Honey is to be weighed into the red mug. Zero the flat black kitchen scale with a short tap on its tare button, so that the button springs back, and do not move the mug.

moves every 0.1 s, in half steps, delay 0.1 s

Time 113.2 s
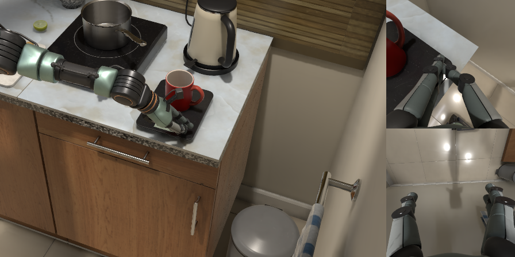C544 R469711320500600500534500594126t500425646i512574647m488574647e399679346 L514762514563576517526500404000t500484641i512480658m488480658e400708520

L484452489t500480481m500507499
L471442479t500482483m500505499
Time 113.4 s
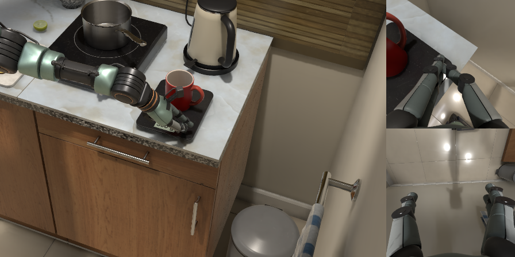C544 R470711321500600500534500594126t500425646i512574647m488574647e399679346 L514760514562576517527500404000t500484641i512480657m488480657e399707521

L456444466t500483484
L446448456t500482483
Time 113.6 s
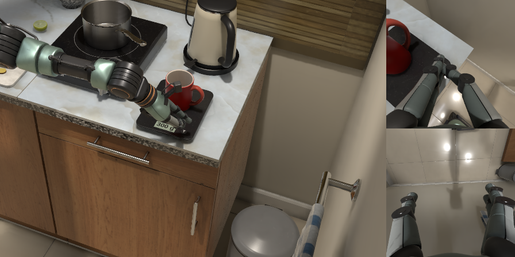C544 R470711321500600500534500594126t500425646i512574647m488574647e399679346 L511754512562576517527500404000t500484641i512480658m488480657e398706524

L441456449
L442464451t500481483
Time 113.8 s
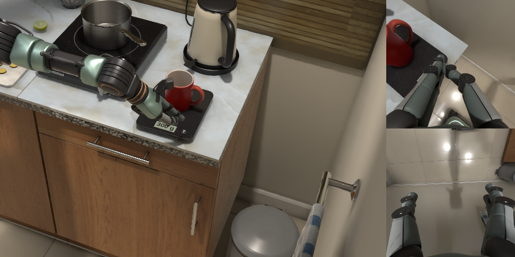C544 R469711321500600500534500594126t500425646i512574647m488574647e399679346 L506749508563576517527500404000t500484641i512480657m488480657e395705527

L444468453t500483484
L450474460t500482483
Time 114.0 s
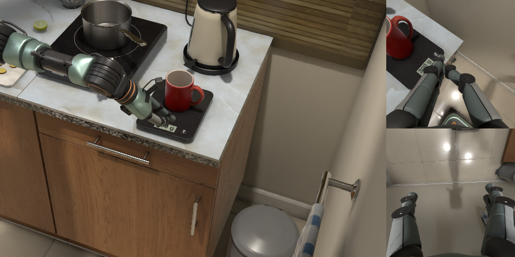C544 R469711321500600500534500594126t500425646i512574647m488574647e399679346 L500745502563576517527500404000t500484641i512480657m488480657e391706527

L460480468
L472486476t500481483
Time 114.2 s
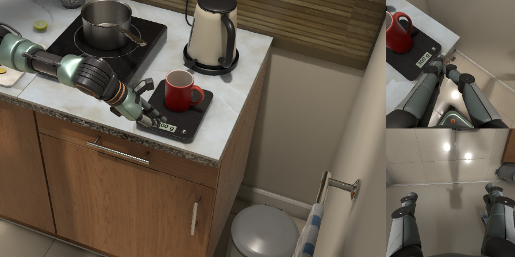C544 R470711320500600500534500594126t500425646i512574647m488574647e399679346 L495742498563576517527500404000t500484641i512480657m488480657e389707527

L484492489
Lt500481482
